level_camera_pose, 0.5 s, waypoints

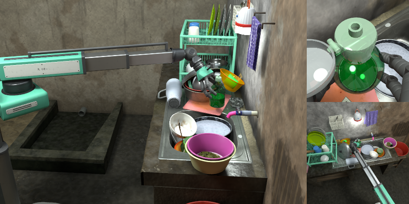R 323 766 1663, 55 69 -47, -66 0 -76, 68, tips 18 -43 146, 18 41 146, -18 41 146, -18 -42 146. Camera 883, -1 44 90, 100 1 0
R581691666555569453434500424068t500500500i500500500m500500500r500500500

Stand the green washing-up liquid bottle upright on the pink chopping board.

R581701666555569452435500424053t501511499i501483498m501483498r501518497
